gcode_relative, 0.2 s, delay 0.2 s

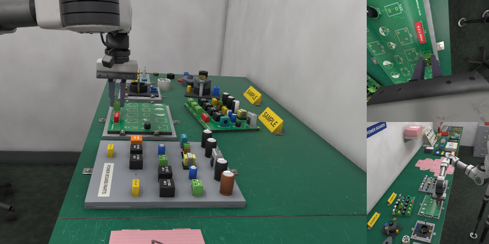R 569 167 40, 0 0 -100, -100 0 0, 17. Base. Camera 620 -818 342, 14 93 -34, 99 -12 7

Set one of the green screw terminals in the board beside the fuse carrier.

G91 G1 X0.0 Y0.2 Z-4.5 A0.0 B0.0 C0.0 S0.0
